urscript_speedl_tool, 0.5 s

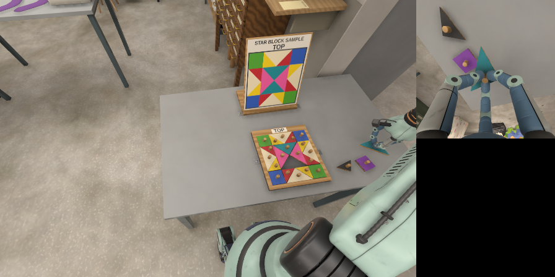R 660 638 347, 0 100 -1, 64 0 77, 7, tips 0 -12 146, 9 5 146, -11 6 146. Base. Head -8 60. Camera 722, 0 87 50, 100 0 0

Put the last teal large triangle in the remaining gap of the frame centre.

speedl(in_tool([0.165, -0.186, 0.001, -0.01, 0.01, -0.47]), a=5)
rq_move(255)
set_thumb([0.000, 0.000, 0.000])
set_index([0.000, 0.000, 0.000])
set_middle([0.000, 0.000, 0.000])
set_base([0.000, 0.000, 0.000])
set_head([0.00, 0.00])
